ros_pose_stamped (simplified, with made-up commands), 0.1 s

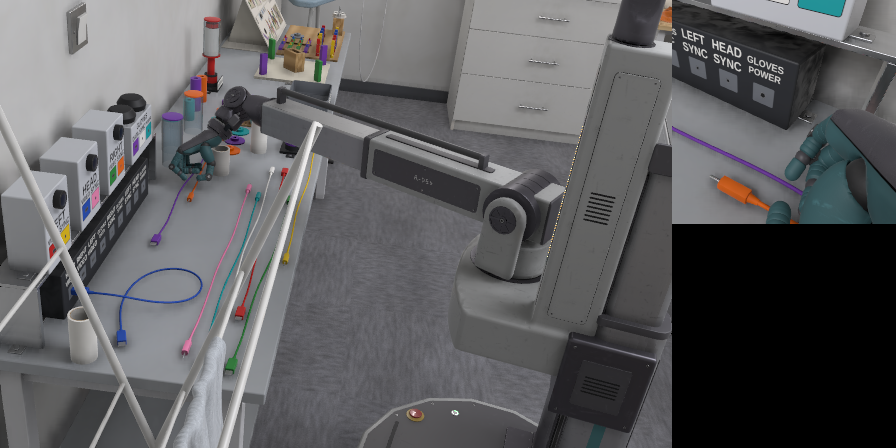R 823 -120 23, -20 45 -87, 92 40 0, 6, tips 17 30 104, 18 66 105, 6 37 87, -9 31 79, -18 32 70. Base. Camera 61 1417 874, 22 -85 -48, -95 -30 10
pose: {position: {x: 0.8226, y: -0.1200, z: 0.0235}, orientation: {x: -0.531, y: -0.808, z: -0.139, w: 0.214}}
gripper: {position: 0.0064}
thumb: {thumb_x: 0.0170, thumb_y: 0.0297, thumb_z: 0.1039}
index: {index_x: 0.0178, index_y: 0.0657, index_z: 0.1048}
middle: {middle_x: 0.0063, middle_y: 0.0366, middle_z: 0.0867}
ring: {ring_x: -0.0088, ring_y: 0.0314, ring_z: 0.0787}
little: {little_x: -0.0178, little_y: 0.0324, little_z: 0.0699}
base: {forward: 0.0000, left: 0.0000, turn_left: 0.000}

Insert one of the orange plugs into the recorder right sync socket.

pose: {position: {x: 0.8154, y: -0.1058, z: 0.0174}, orientation: {x: -0.538, y: -0.803, z: -0.141, w: 0.213}}
gripper: {position: 0.0069}
index: {index_x: 0.0176, index_y: 0.0653, index_z: 0.1047}
middle: {middle_x: 0.0062, middle_y: 0.0367, middle_z: 0.0866}
ring: {ring_x: -0.0088, ring_y: 0.0316, ring_z: 0.0779}
little: {little_x: -0.0177, little_y: 0.0326, little_z: 0.0705}
